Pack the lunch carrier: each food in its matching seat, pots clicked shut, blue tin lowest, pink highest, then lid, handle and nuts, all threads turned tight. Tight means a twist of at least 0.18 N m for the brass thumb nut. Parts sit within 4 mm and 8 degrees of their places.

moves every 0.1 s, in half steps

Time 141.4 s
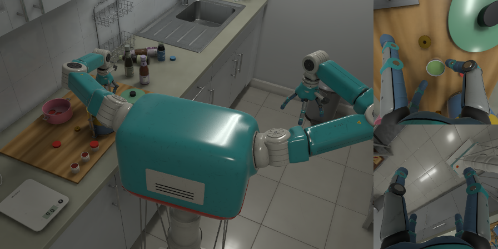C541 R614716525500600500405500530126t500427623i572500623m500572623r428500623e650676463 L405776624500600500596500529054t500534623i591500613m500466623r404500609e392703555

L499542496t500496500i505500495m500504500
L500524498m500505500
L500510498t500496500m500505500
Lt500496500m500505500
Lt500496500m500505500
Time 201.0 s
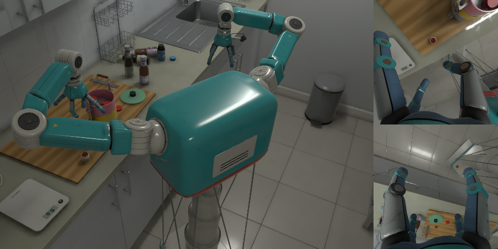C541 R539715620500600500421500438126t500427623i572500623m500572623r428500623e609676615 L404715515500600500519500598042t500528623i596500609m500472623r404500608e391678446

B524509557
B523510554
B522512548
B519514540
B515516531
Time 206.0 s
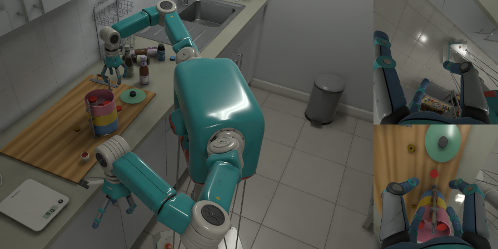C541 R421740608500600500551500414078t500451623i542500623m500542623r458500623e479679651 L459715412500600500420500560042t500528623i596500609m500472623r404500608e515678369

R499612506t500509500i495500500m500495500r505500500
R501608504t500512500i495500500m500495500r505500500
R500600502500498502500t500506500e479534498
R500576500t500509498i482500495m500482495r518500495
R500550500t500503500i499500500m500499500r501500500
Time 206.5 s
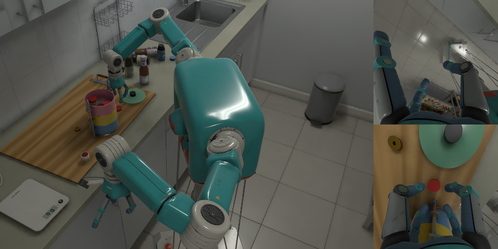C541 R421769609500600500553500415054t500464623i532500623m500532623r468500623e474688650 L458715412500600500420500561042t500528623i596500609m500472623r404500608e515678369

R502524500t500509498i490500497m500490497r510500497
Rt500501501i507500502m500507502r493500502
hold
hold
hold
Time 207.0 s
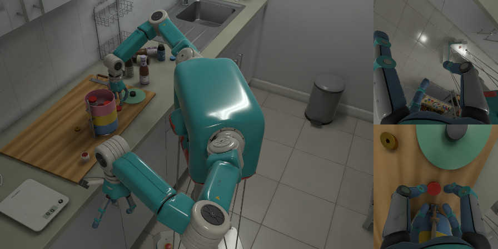C541 R421774609500600500552500415048t500469623i530500623m500530623r470500623e473690650 L458715412500600500420500561042t500528623i596500609m500472623r404500608e515678369

Ri501500500m500501500r499500500
hold
hold
hold
R498520500498500500500
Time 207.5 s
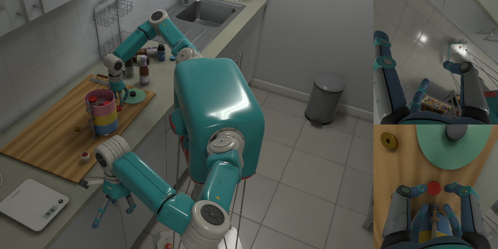C541 R421774609500600500552500415049t500469623i531500623m500531623r469500623e473690650 L458715412500600500420500561042t500528623i596500609m500472623r404500608e515678369

R494540501
R496548501
R498542502 L502498500
R502526500500500500500
R502510500t500505500i495500500m500495500r505500500
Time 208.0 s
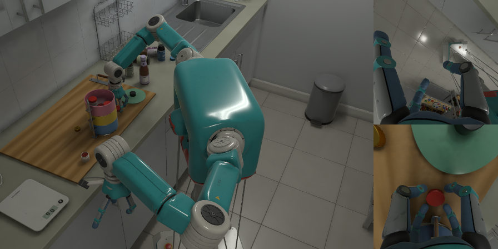C541 R420784610500600500552500415049t500469623i531500623m500531623r469500623e470696649 L458715412500600500420500561042t500528623i596500609m500472623r404500608e515678369

R500502500t500506500
Rt500506500i494500500m500494500r505500500
R502500502t500506500i494500500m500494500r506500500
Rt500506500i494500500m500494500r506500500
Rt500501500i494500500m500499500r507500500
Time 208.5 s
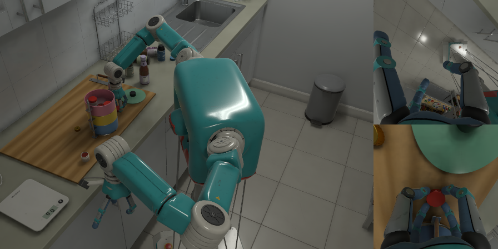C541 R419784609500600499552500415035t500477624i524500624m500525624r473500624e470696649 L458715412500600500420500561042t500528623i596500609m500472623r404500608e515678369

Ri499500499r507500499
Rt500505498i495500498m500494498r505500498
R502502502t500511495i487500494m500485494r513500494
Rt500516493i479500490m500478490r521500490
Rt500517492i477500489m500475488r523500489
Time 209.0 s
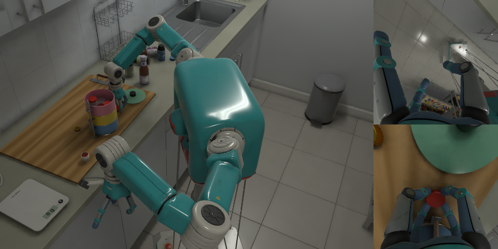C541 R420785609500600499552500415033t500478623i522500623m500524623r476500623e470696649 L459715412500600500420500561042t500528623i596500609m500472623r404500608e515678369

Rr522500490
Rt500515493m500477489
R502496502i479500490
R502484502
R500464502
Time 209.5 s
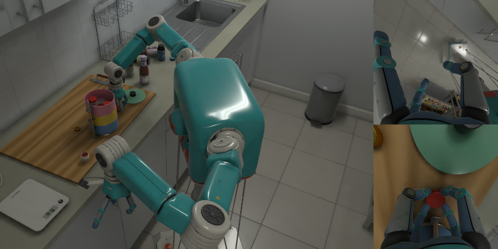C541 R420784609500600500552500415031t500479623i521500623m500524623r477500623e470695649 L458715412500600500420500561042t500528623i596500609m500472623r404500608e515678369

R500432500
R502404500
R502386498
R502378498
R501374496
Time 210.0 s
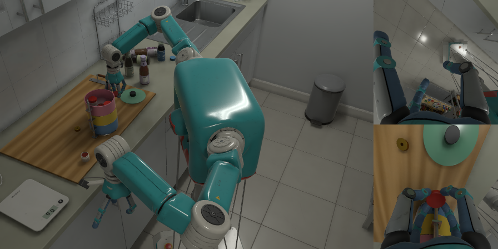C541 R420762609500600500552500415031t500479623i521500623m500524623r477500623e476684651 L459715412500600500420500561042t500528623i596500609m500472623r404500608e515678369

R503374493
R504378489500498498500
R505384483500496498500
R506410472500496500500
R507438456500494500500
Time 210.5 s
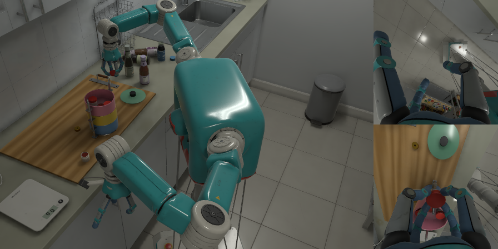C541 R421729605500600499554500416031t500479623i521500623m500524623r477500623e478677650 L459715412500600500420500561042t500528623i596500609m500472623r404500608e515678369

R501464426e450504478
R489482400500496500500
R476488385500500500500
R469490382
R467492382498504500500
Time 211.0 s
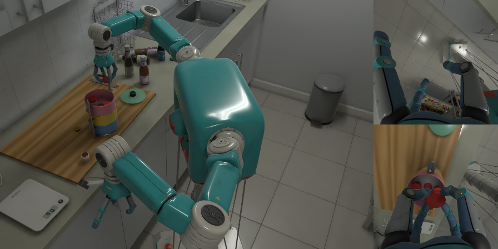C541 R417723579501600500556500417031t500479623i521500623m500524623r477500623e457681638 L458715412500600500420500561042t500528623i596500609m500472623r404500608e515678369

R467496382498504500500
R467506382500504500500i479501490m500476489r522501490
R465518385500504500500i479501490r522501490e433510406
R469536390i479501490r522501490
R470550396498502502500i479501490r522501490
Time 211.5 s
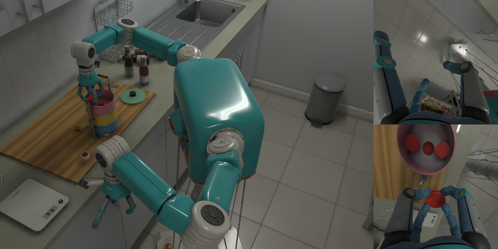C541 R408725551501600500553499415031t500479623i521500623m500524623r477500623e437685613 L458716412500600500420500561042t500528623i596500609m500472623r404500608e515678369

R474566405i479502490r522502490
R476578415i479502490r522502490
R478590423500502500500i479502490r522502490
R479596431i479502490r521502490
R484600442i479502490r521502490
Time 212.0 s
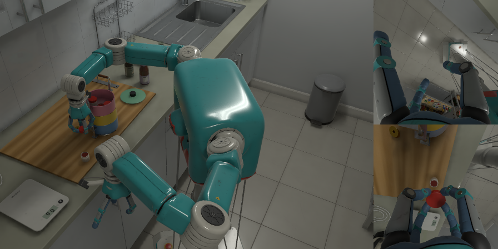C541 R401746527501600500552500415031t500479623i521500623m500524623r477500623e429697592 L458715412500600500420500561042t500528623i596500609m500472623r404500608e515678369

R488596453i479502490r522502490
R494576471i479502490r522502490
R499554488i479502490r521502490
R502526498i479502490r521502490
Ri479502490r521502490
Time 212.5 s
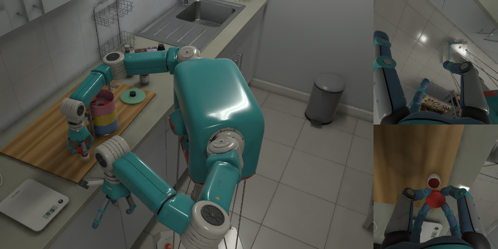C541 R398768518501600500552500415031t500479623i521500623m500524623r477500623e429708584 L458715412500600500420500561042t500528623i596500609m500472623r404500608e515678369

Ri479502490r522502490
Ri479502490r521502490
Ri479502490r521502490
Ri479502490r521502490
Ri479502490r521502490
Ri479502490r521502490
Ri479502490m501476489r521502490
Ri479502490m501476489r521502490
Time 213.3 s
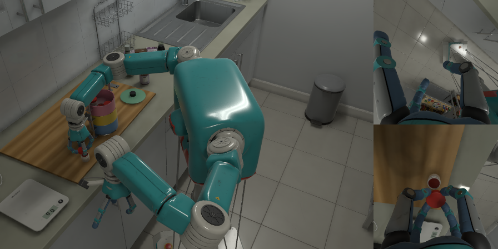C541 R398768518500600500552500415031t500479623i521500623m500524623r477500623e429708584 L458715412500600500420500561042t500528623i596500609m500472623r404500608e515678369

Ri479502490r521502490
Ri479502490r521502490
R500500502i479503489m501476488r521503490
R501514514i479503489m501476488r521503490e500500508
R501530524i479503490m501476488r521503490
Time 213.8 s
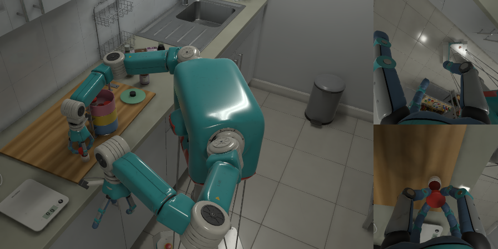C541 R398770520500600500552500415031t500479623i521500623m500524623r477500623e429708585 L458715412500600500420500561042t500528623i596500609m500472623r404500608e515678369

R502538520i479503490m501476488r521503490
R502540512i479503490m501476488r521503490
R503530504i479503490m501476488r521503490
R502520502i479503490m501476488r521503490
R500510500i479503490m501476488r521503490
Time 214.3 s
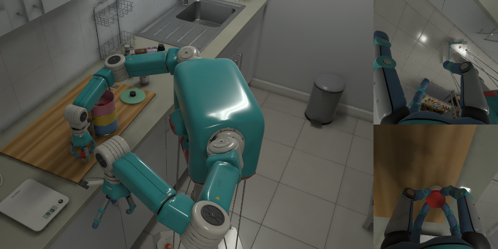C541 R398778522500600500552500415031t500479623i521500623m500523623r477500623e430712587 L458715412500600500420500561042t500528623i596500609m500472623r404500608e515678369

Ri479503489m501476488r521503490
Ri479503489m501476488r521503490
Ri479503489m501476488r521503490
R502502502t500518491i474503486m501471484r526503487
R502510502t500528482i462502472m501460470r538502473
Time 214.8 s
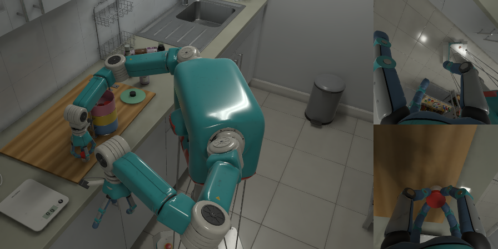C541 R398778522500600500552500415031t500479623i521500622m500523623r477500623e430712587 L459715412500600500420500561042t500528623i596500609m500472623r404500608e515678369

R502520502t500533476i456502462m501455460r544502463
R502526502t500534476i456502462m501455460r544502463
R502532502t500534475i456500462m500455462
R502532502
hold
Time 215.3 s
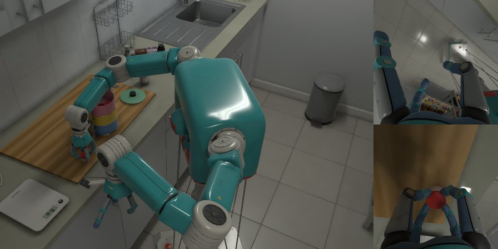C541 R398779522499600499552500415029t500480622i521500622m500523622r478500622e430713586 L459715412500600500420500561042t500528623i596500609m500472623r404500608e515678369

hold
R502522502t500529480i460500470m500459470r539500471
R502514502t500526484i464500476m500463476r535500477
R502506502t500524486i467500479m500466479r532500480
R502500502t500522488i469500482m500468482r530500483
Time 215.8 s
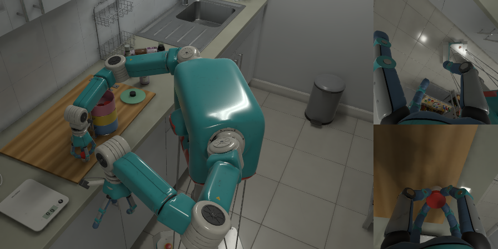C541 R398779522500600500552500415030t500480622i521500622m500523622r478500622e430713586 L459716412500600500420500561042t500528623i596500609m500472623r404500608e515678369

Rt500521489i471500483m500470483r529500484
Rt500520490i472500484m500471484r528500485
Rt500519490i473500485m500472485r527500486
Rt500519491i474500486r526500486
R500500502t500518491i475500487m500473486r526500487
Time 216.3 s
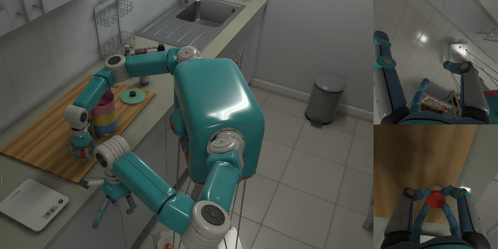C541 R398779522500600500552500415031t500479623i521500622m500523623r477500622e430713586 L459715412500600500420500561042t500528623i596500609m500472623r404500608e515678369

R500496502r525500487
R500490502m500474487
R502484500
R502482500
R502488500
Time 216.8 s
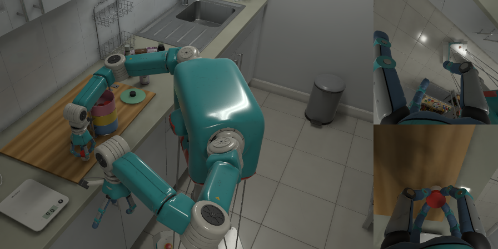C541 R398777522500600500552500415031t500479623i521500623m500523623r477500623e430712587 L458715412500600500420500561042t500528623i596500609m500472623r404500608e515678369

hold
hold
hold
hold
R504474501500498500500
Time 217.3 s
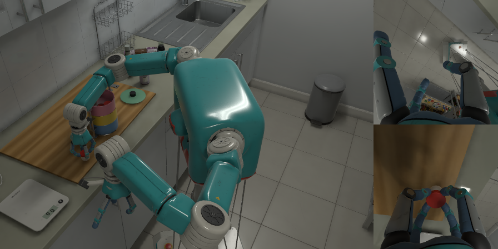C541 R398776522500600500552500415031t500479623i521500623m500523623r477500623e430712587 L458715412500600500420500561042t500528623i596500609m500472623r404500608e515678369

R509450504500496500500
R525424513500486500500
R546410523500474500500
R564410533500464500500e506450560
R578420543500454500500e512452567
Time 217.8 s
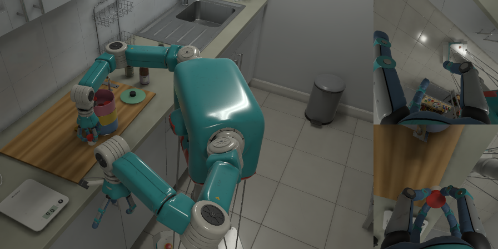C541 R409756528500600500570500428031t500479623i521500623m500523623r477500623e430702596 L458715412500600500420500561042t500528623i596500609m500472623r404500608e515678369

R584428550500448500500e516454564
R583432554500446500500
R568430559500446498500
R546426564502446498500
R516434574502444500500
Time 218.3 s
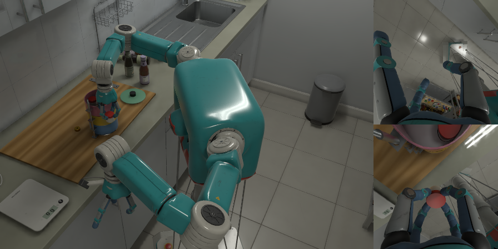C541 R425739542500600500594500466031t500479623i521500623m500523623r477500623e436690614 L458715412500600500420500561042t500528623i596500609m500472623r404500608e515678369

R486444581500444500500
R462458590500444498500
R444470595502444498500
R438484593502446500500
R442494584500450500500t500517492
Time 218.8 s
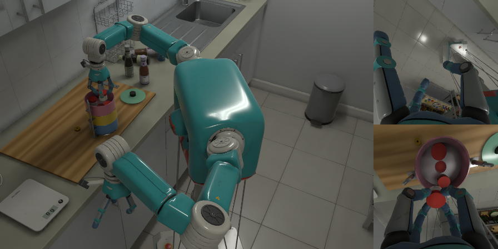C541 R415729565501600500599499516031t500479623i521500623m500523623r477500623e447686630 L458715412500600500420500561042t500528623i596500609m500472623r404500608e515678369

R458512562500462500500
R474530540500476502500
R487540517500488502500
R499538504
R502524500e500502500
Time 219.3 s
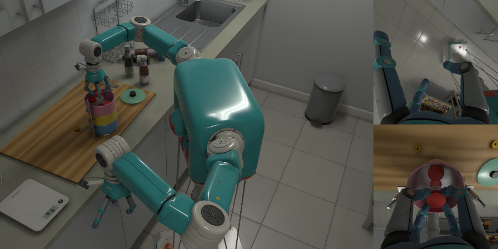C541 R408738575501600500593499536031t500479623i521500623m500523623r477500623e451690634 L458715412500600500420500561042t500528623i596500609m500472623r404500608e515678369

hold
hold
hold
hold
hold
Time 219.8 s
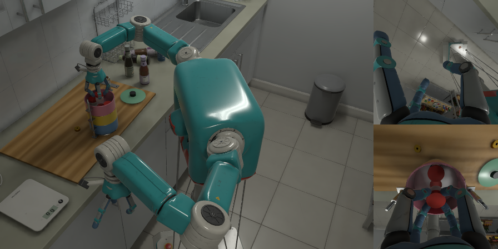C541 R408738575501600500593500536031t500479623i521500623m500523623r477500623e451689634 L458715412500600500420500561042t500528623i596500609m500472623r404500608e515678369

hold
hold
hold
R502516502500498500500
R502534502500496500500
